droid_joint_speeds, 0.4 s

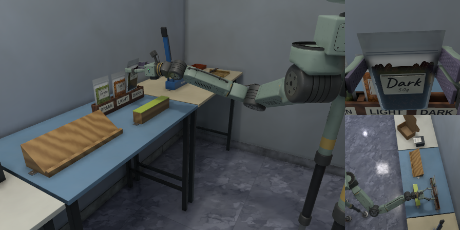R joints 72 62 -69 90 19 -30 -142, 944 -331 202, 98 -20 -8, -20 -98 0, 88. Torso joints 575. Base. Camera 377 769 484, 29 -87 -40, -95 -32 0

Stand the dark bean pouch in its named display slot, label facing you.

[0.02, 0.19, -0.11, -0.55, 0.22, 0.64, -0.07, 0.28, 0.000, 0.000, 0.000, 0.000]
